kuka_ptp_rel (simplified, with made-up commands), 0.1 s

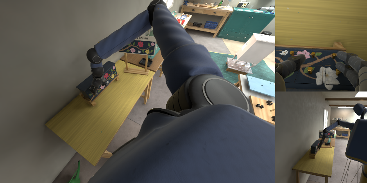R joints 100 43 -117 120 -56 -21 55, 725 -175 212, 33 11 -94, -29 96 1, 78, tips 0 -51 177, 15 49 178, -15 50 178. Torso joints 903. Base. Camera 111 -59 860, 43 -42 -80, -70 -71 0

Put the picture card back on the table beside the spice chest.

PTP_REL {A1 0.77, A2 0.74, A3 -0.71, A4 1.10, A5 0.17, A6 -0.08, A7 0.18}
GRIP(78.5)
